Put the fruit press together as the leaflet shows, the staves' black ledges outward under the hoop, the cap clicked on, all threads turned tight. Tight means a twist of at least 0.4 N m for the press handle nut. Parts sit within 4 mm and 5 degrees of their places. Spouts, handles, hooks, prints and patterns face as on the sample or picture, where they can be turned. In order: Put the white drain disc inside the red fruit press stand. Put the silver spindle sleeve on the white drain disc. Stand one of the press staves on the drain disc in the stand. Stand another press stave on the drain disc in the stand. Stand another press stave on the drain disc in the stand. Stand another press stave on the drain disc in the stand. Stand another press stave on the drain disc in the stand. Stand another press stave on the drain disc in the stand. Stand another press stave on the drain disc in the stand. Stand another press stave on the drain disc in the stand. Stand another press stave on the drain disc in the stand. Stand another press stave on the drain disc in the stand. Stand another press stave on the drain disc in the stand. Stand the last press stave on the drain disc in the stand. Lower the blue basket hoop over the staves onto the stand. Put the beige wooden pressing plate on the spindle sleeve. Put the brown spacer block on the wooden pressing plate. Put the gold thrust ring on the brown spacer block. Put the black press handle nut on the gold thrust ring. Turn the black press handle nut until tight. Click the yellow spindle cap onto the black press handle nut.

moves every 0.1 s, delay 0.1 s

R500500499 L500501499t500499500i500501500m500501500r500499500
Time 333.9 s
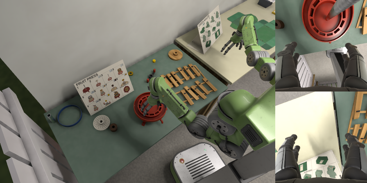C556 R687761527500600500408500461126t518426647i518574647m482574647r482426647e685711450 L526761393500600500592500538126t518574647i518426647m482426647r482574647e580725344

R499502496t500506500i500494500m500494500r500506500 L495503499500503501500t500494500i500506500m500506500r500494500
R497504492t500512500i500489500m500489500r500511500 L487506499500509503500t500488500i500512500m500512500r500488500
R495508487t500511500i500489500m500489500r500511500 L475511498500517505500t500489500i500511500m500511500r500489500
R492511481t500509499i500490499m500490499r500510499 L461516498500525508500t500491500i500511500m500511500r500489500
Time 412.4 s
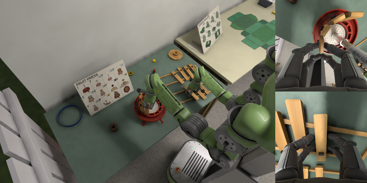C556 R608811456501600500417501444036t518473647i518526647m482526647r482474647e652750392 L519761399498600500540500592006t519511646i518489645m482495645r482505645e569711340

L501491498
L500489499
L501493499
Lt500484493i500525487
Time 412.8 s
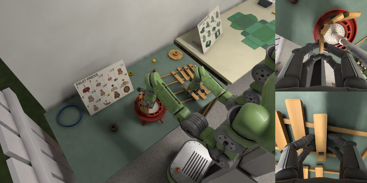C556 R608811456501600500417501444036t518473647i518526647m482526647r482474647e652750392 L520757399499600500540500592006t519511646i518489645m482495645r482505645e569709340

hold
L500501499
hold
hold
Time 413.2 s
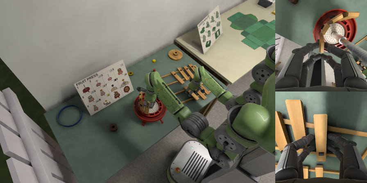C556 R608811456501600500417501444036t518473647i518526647m482526647r482474647e652750392 L520757399499600500540500592006t519512646i518490645m482495645r482505645e569709340

L500501499
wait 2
L500501498502500499500
L500503498503500499500
L500505499
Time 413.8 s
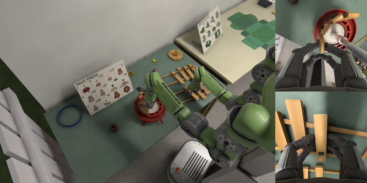C556 R608811456501600500417501444036t518473647i518526647m482526647r482474647e652750392 L519757399500600501540499592006t519512646i518490645m482495645r482505645e569709339

L500507499501500500500
L500508499
L501508499
L501509499
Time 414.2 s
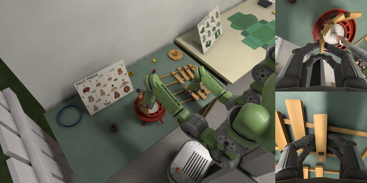C556 R608811456501600500417501444036t518473647i518526647m482526647r482474647e652750392 L519761399501600503540497592006t519512646i518490645m482495645r482505645e569711339

L501509499
hold
hold
hold
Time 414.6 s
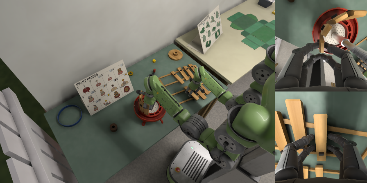C556 R608811456501600500417501444036t518473647i518526647m482526647r482474647e652750392 L519763399501600503540497592006t519512646i518490645m482495645r482505645e569712339

Rt500505500i500495500m500495500r500505500 L500506499t500491496i500513494m500512494r500488494
L500511499t500501500i500501500m500501500r500499500
Rt500505500i500495500m500495500r500505500 L501510499i500499500m500499500r500501500
Rt500505500i500494500m500495500r500506500 L501506500t500501500i500499500m500499500r500501500
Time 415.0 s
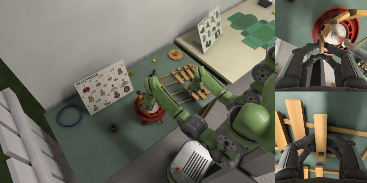C556 R608811456501600500417501444029t518478647i518522647m482522647r482477647e652750392 L519766399501600503540497592009t519514647i518489646m482494646r482506646e569713339

Rt500503499i500495499m500496499r500505499 Lt500501499i500498499m500498499r500502499
Rt500508497i500488496m500488496r500512496 L500500499t500502500i500498500
Rt500513495i500480492m500481492r500519492 L500492499t500508500i500491500m500488500r500511500
R500500499t500514495i500479492m500479492r500520492 L501483498501502500500i500492501m500488501r500512501
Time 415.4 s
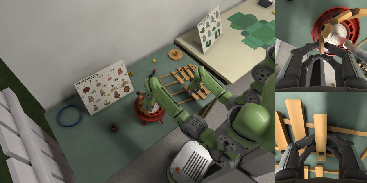C556 R608811456501600500417501444026t518479646i518521647m482521647r482479647e652750392 L519766399500600503540497592013t519516646i518486646m482492645r482509645e569713339

R500493499t500513495i500480492m500480492 L506476493502512500500t500504500m500490501e503493495
R500485499500499500500 L511476487504524501500m500495501r500505501e507502489
R495477499498490500500 L516487481506537502500e513513481
R488473500495479501500 L520499477508547503500
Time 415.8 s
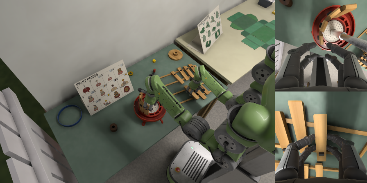C556 R607804456501600499420500439025t518480646i518520647m482520646r482480646e651749393 L523756394501600509568493573026t519521647i518479646m482480646r482520646e573715333

R481479501492467502500 L521505482510551505500m500499500r500501500
R476488501489458503500 L520507490511551507500
R474493502489455504500 L520508505513549510500
R474493502489455507500 L519509519516546512500
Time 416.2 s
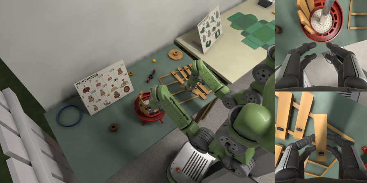C556 R599798456501599487458489410025t518480646i518520646m482520646r482480646e643745404 L531757390502597522599495514026t519521647i518479646m482479646r482521646e581724323

R474493501488455509500 L519509532519542514500
R474493501489455511500 L518509543521539517500
R475493501489455514500 L518511548522536520500
R475493501489456515500 L520511549523534522500
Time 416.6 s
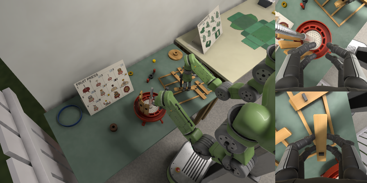C556 R588794456501596471526472408025t518480646i518520646m482520646r482480646e634738415 L539761406502588548587522456026t519521646i518479646m482479646r482521646e585735320

R474493501489457517500 L524513543522533525500
R474492501489458519500 L527514535521533527500
R476493501490461519500 L531516523520532529500
R478494500491464519500 L533517514518528529500
